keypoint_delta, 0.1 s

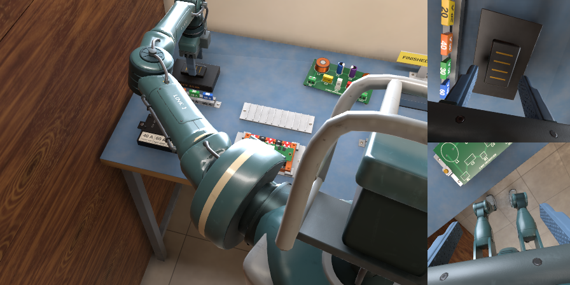R 405 747 409, 0 100 0, 76 0 -65, 110. L -85 910 912, 0 100 0, 27 0 96, 58. Base. Camera 1827, -3 82 57, 100 4 0

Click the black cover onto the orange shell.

R500500500 L494519503497500496499500507 B500500500
